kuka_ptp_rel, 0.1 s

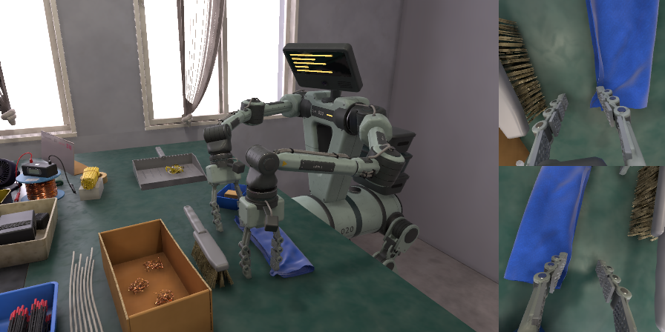R joints 93 -24 -95 29 110 -72 -40, 613 293 783, 0 37 -93, 100 0 0, 55. L joints 78 55 -63 59 75 -102 -89, 624 504 782, 0 0 -100, -100 0 0, 56. Torso joints 238. Camera 928 1109 1244, -39 -86 -32, -91 41 0

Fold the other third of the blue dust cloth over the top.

R: PTP_REL {A1 -0.90, A2 0.10, A3 3.21, A4 0.12, A5 -3.65, A6 -0.88, A7 0.37}
R: GRIP(55.2)
L: PTP_REL {A1 0.55, A2 0.03, A3 0.07, A4 0.13, A5 -0.02, A6 -0.62, A7 0.09}
